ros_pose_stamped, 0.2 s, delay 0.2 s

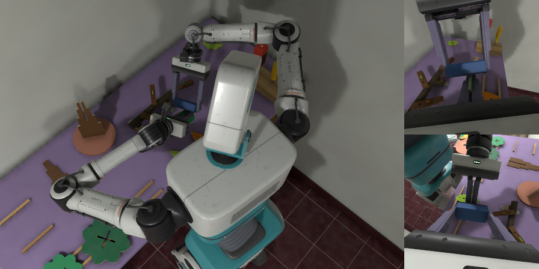R 404 -111 201, -38 42 -83, 88 44 -18, 89. L 387 -107 161, 27 -77 -57, -88 -44 18, 3. Base. Camera -269 353 1422, 38 -31 -87, -60 -80 2
right_pose: {position: {x: 0.4038, y: -0.1107, z: 0.2009}, orientation: {x: -0.524, y: -0.799, z: -0.075, w: 0.285}}
right_gripper: {position: 0.0888}
left_pose: {position: {x: 0.3869, y: -0.1069, z: 0.1612}, orientation: {x: 0.776, y: -0.431, z: 0.346, w: 0.305}}
left_gripper: {position: 0.0028}
base: {forward: 0.0000, left: 0.0000, turn_left: 0.000}

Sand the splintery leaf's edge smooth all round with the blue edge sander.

right_pose: {position: {x: 0.3896, y: -0.1089, z: 0.2051}, orientation: {x: -0.523, y: -0.797, z: -0.080, w: 0.293}}
right_gripper: {position: 0.0789}
left_pose: {position: {x: 0.3874, y: -0.1073, z: 0.1644}, orientation: {x: 0.770, y: -0.427, z: 0.356, w: 0.312}}
left_gripper: {position: 0.0004}
base: {forward: 0.0000, left: 0.0001, turn_left: 0.000}
